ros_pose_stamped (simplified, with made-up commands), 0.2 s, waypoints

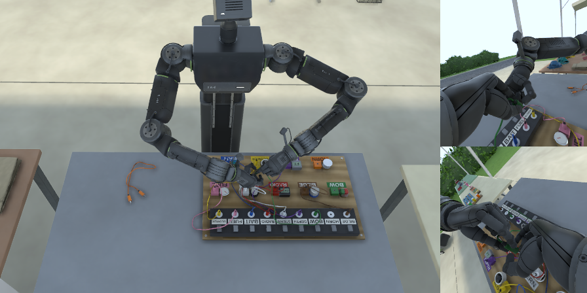R 468 107 235, -72 56 -41, 69 54 -48, 13, tips 14 21 90, 14 57 91, 5 36 61, -9 34 52, -19 33 47. L 473 110 251, -4 -63 -78, -78 50 -37, 2, tips 12 -29 105, 13 -49 105, 5 -38 53, -8 -35 47, -18 -35 43. Base. Camera 1261 -97 1436, -61 4 -79, 4 100 3
right_pose: {position: {x: 0.4678, y: 0.1073, z: 0.2345}, orientation: {x: -0.477, y: -0.690, z: -0.029, w: 0.544}}
right_gripper: {position: 0.0126}
right_thumb: {thumb_x: 0.0141, thumb_y: 0.0215, thumb_z: 0.0903}
right_index: {index_x: 0.0143, index_y: 0.0573, index_z: 0.0913}
right_middle: {middle_x: 0.0051, middle_y: 0.0360, middle_z: 0.0611}
right_ring: {ring_x: -0.0085, ring_y: 0.0337, ring_z: 0.0518}
right_little: {little_x: -0.0186, little_y: 0.0334, little_z: 0.0468}
left_pose: {position: {x: 0.4726, y: 0.1104, z: 0.2509}, orientation: {x: 0.406, y: -0.851, z: 0.292, w: 0.161}}
left_gripper: {position: 0.0016}
left_thumb: {thumb_x: 0.0121, thumb_y: -0.0295, thumb_z: 0.1045}
left_index: {index_x: 0.0132, index_y: -0.0495, index_z: 0.1054}
left_middle: {middle_x: 0.0055, middle_y: -0.0379, middle_z: 0.0526}
left_ring: {ring_x: -0.0084, ring_y: -0.0352, ring_z: 0.0474}
left_little: {little_x: -0.0182, little_y: -0.0349, little_z: 0.0430}
base: {forward: 0.0000, left: 0.0000, turn_left: 0.000}

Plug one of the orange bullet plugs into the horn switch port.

right_pose: {position: {x: 0.4770, y: 0.0926, z: 0.2387}, orientation: {x: -0.472, y: -0.694, z: -0.032, w: 0.543}}
right_gripper: {position: 0.0134}
right_thumb: {thumb_x: 0.0136, thumb_y: 0.0210, thumb_z: 0.0903}
right_index: {index_x: 0.0143, index_y: 0.0574, index_z: 0.0912}
right_middle: {middle_x: 0.0051, middle_y: 0.0362, middle_z: 0.0617}
right_ring: {ring_x: -0.0086, ring_y: 0.0335, ring_z: 0.0538}
right_little: {little_x: -0.0186, little_y: 0.0335, little_z: 0.0468}
left_pose: {position: {x: 0.4740, y: 0.1229, z: 0.2621}, orientation: {x: 0.406, y: -0.851, z: 0.292, w: 0.161}}
left_gripper: {position: 0.0005}
left_thumb: {thumb_x: 0.0136, thumb_y: -0.0432, thumb_z: 0.0997}
left_index: {index_x: 0.0153, index_y: -0.0363, index_z: 0.1004}
left_middle: {middle_x: 0.0054, middle_y: -0.0379, middle_z: 0.0525}
left_ring: {ring_x: -0.0088, ring_y: -0.0346, ring_z: 0.0482}
left_little: {little_x: -0.0179, little_y: -0.0349, little_z: 0.0429}
base: {forward: -0.0001, left: 0.0007, turn_left: 0.000}
